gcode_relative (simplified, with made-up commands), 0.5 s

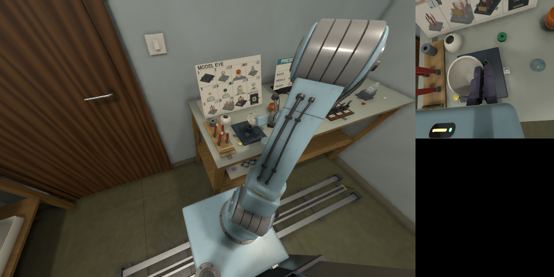R 415 -281 120, 79 -1 -61, -1 -100 -1, 4. Base. Camera 11 158 601, 59 -22 -78, -35 -94 0

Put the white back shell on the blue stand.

G91 G1 X13.1 Y-1.5 Z-22.2 A3.7 B1.4 C0.1 S0.0
